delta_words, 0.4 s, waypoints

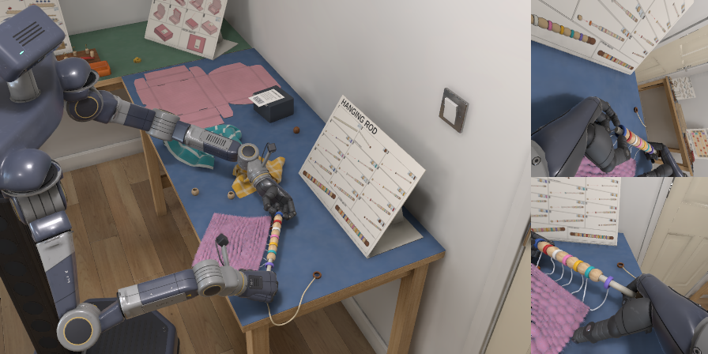R -28 1170 978, 7 88 47, 100 -8 0, 36, tips 60 -13 115, 21 42 64, 5 33 87, -9 37 59, -15 24 69. L 12 1107 1180, -7 6 -100, -85 -53 3, 9, tips 18 -29 107, 18 -62 108, 6 -44 64, -10 -42 58, -21 -41 52. Base. Camera 1953, -1 63 78, 100 2 0

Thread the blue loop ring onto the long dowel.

R right 0 close 1t500500501i500500499m500500501r500503498l502500499 L left 2 down 1 near 11 close 9t500497498i501506498m500500500r500500500l500501501 B500500500
